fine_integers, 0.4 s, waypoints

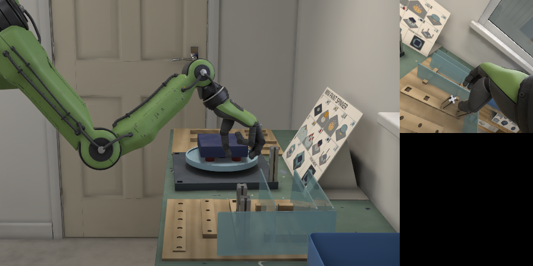R 600 -280 223, 0 0 -100, 91 -42 0, 40, tips 15 19 124, 24 74 125, 6 75 126, -10 40 66. Base. Camera 6 -1436 627, 37 89 -27, 92 -38 1
59979,-28029,22277,-26448,-16936,-74,4033,1451,1903,12442,2364,7420,12543,649,7451,12553,-1012,3987,6617,0,0,0

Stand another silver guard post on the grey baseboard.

60705,-28010,14977,-26009,-17608,114,4038,1460,1900,12443,2359,7453,12538,646,7457,12549,-1011,3986,6628,-1,0,8
